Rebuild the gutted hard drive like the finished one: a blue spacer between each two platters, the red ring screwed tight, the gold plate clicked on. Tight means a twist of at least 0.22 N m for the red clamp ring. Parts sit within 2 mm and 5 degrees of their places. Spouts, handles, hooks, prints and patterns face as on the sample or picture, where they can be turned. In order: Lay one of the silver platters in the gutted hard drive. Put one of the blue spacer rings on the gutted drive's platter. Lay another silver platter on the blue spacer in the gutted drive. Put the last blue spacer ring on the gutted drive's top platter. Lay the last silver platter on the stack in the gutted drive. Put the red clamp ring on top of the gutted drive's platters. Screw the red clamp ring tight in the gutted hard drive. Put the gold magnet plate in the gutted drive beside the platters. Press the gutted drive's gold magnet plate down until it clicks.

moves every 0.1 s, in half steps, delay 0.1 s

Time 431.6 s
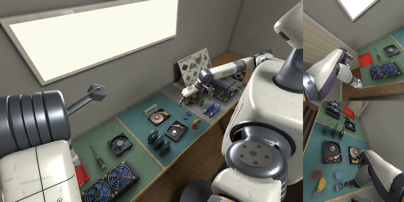C541 R550669431500600500402500481053t515501624i515593625m506544575r490540566l479539559e652599444 L438580297494600499579504438059t515505625i515406627m506456573r490460565l479461559e487578220

R500528500t501513483i501487483 L524588597495524520500m500500501r500500501l500500501
R500528500i501491488 L524588600496524521500t500501500i500501500
R500528500t500504491i501496494 L525590598496524521500t500491501i500511501m500500498r500500498l501500498
R500528500499500501500t499504496i500498499 L525588595495524520500t500496501i500504501m500500499r500501500l501500500
R500528500t499502499i500499500m500500499 L525588595495524520500t500489501i500509501m500500498r500500498l501500498
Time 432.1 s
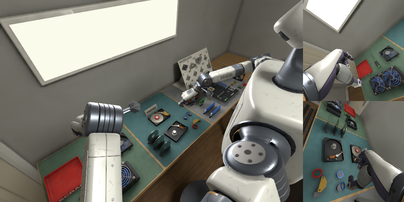C541 R550676431500600500402500481030t516515608i516576607m506544575r490540566l479539559e651603443 L444602322476597497563513423050t515499625i515411626m506456573r490459565l479460559e481586226

R501530501t500506499i501495499m500500497r500501498l500500498 L531588593496524521500t500504499i500493499m500500501r500500501l500501501
R500534500t500502500i500498500m500500499r500501500l501500500 L541590585495526523500
R501542499t501500500i500501500m500500501l500500501 L559588569494528527500e493554540
R501552499r500500501 L574586556494532530500
R501558499t500499500 L588586547494534530500
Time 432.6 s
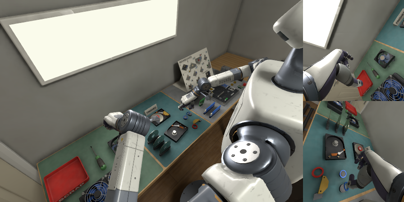C541 R550685431500600499402500481025t516519607i516575607m506544574r490541566l479539559e650609441 L454624343457590500540519410055t515501625i515406626m506456574r490460566l479461560e476601240

R500558500 L595588543494536530500
R499546501 L596588541492536531500
R500532500 L593586538492536531500
R500516500 L596588536492538534500
L594586528491540536500e533558515
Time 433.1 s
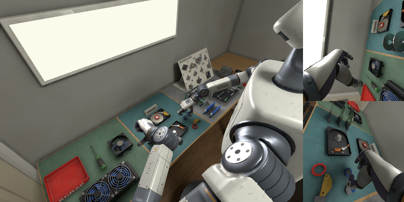C541 R550697431499600499402499481027t516518607i516576607m506544575r490540566l478539560e649617438 L477646354436576512505519402055t515502625i515405626m506456574r490460566l479461560e480618246

L594582514490544540500e533542501
L595580502490550543500e532530486
L596578489490554546500e532522478
L594578485489556550500e528516477
L584580481489556550500e521510481
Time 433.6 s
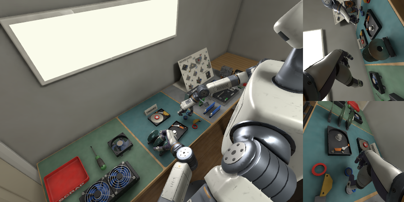C541 R550697431499600500402499481027t516518607i516576607m506544575r490540566l478539560e648617438 L501666357422551537459503409056t515502625i515405626m506456574r490460566l479461560e489629246

L574584480487556548500e514504485
L553586482489550544500
L529580489491542536500
L507572504494528521500
L492554517497514511500
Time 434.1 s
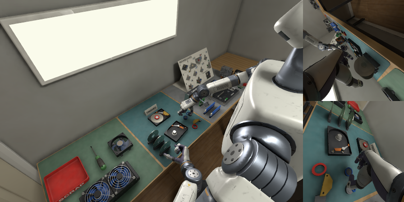C541 R550697431499600500402499481027t516518607i516576607m506544575r490540566l478539560e648617438 L516686354429526566429474435056t515502625i515405626m506456574r490460566l479461560e493632243

L486536520499506504500
L488522516
L493510510
hold
hold
